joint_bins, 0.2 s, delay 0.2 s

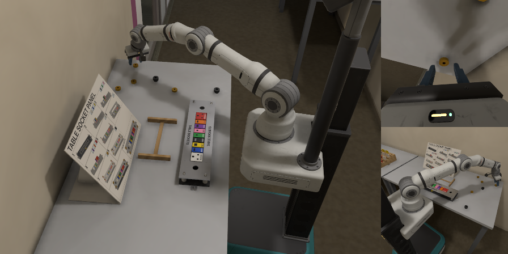R joints 28 71 40 -12 46 -151, 778 -427 39, 26 -32 -91, 78 63 0, 46. Torso joints 480. Base. Camera 179 1176 1145, 14 -72 -68, -98 -20 1

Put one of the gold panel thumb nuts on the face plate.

128 129 128 128 127 128 11 128 128 128 128
